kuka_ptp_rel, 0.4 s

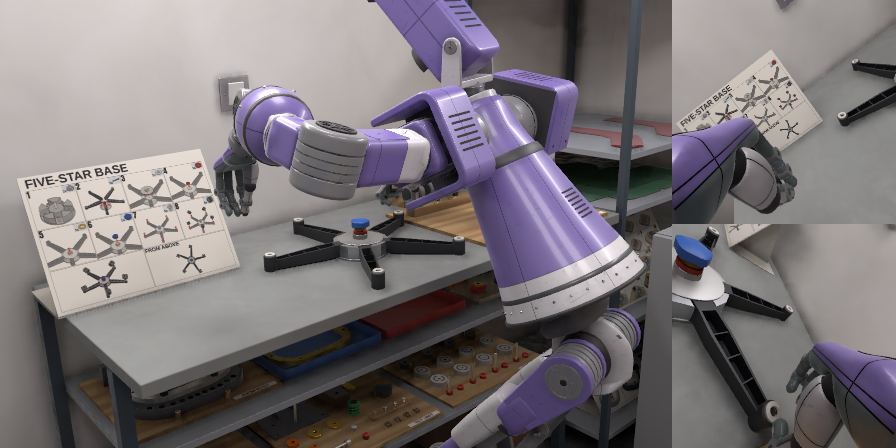R joints 39 45 4 113 -123 80 158, 493 -315 52, 10 -10 -99, 82 58 2, 21, tips 17 22 106, 17 72 108, 7 44 74, -10 40 66. L joints 92 107 -49 134 94 -60 19, 380 338 222, 0 0 -100, -97 24 0, 0, tips 14 -41 123, 22 -50 125, 4 -50 125, -13 -51 122. Torso joints 393. Base. Camera -612 1219 582, 63 -72 -29, -76 -64 -4

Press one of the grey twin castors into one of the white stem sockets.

R: PTP_REL {A1 5.61, A2 2.23, A3 0.16, A4 1.74, A5 3.10, A6 5.57, A7 3.42}
R: GRIP(20.4)
